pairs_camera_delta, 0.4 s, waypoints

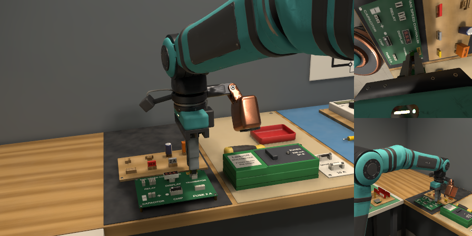R 33 91 766, 6 94 33, -19 -32 93, 9. Camera 391, -6 -94 -33

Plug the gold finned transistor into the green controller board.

position x=+1 y=+13 z=+4 rotation rx=-0.3 ry=+0.0 rz=+0.2 grip=-8
